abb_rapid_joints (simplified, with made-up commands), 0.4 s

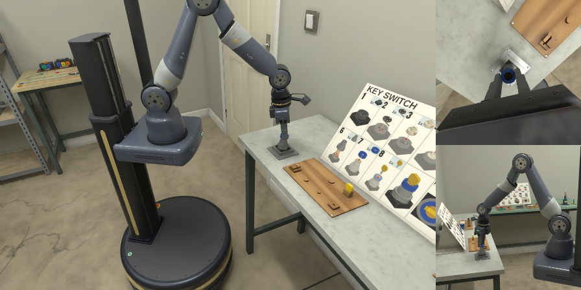R joints -5 37 95 -1 39 6, 517 41 882, 15 0 -99, 1 -100 0, 30. Torso joints 487. Base. Camera 492 -856 1417, -21 81 -55, 97 22 -6
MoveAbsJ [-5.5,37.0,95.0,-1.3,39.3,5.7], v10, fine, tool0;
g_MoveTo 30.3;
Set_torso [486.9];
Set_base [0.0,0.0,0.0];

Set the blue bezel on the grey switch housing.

MoveAbsJ [-5.5,36.9,95.3,-1.4,39.0,5.7], v10, fine, tool0;
g_MoveTo 20.4;
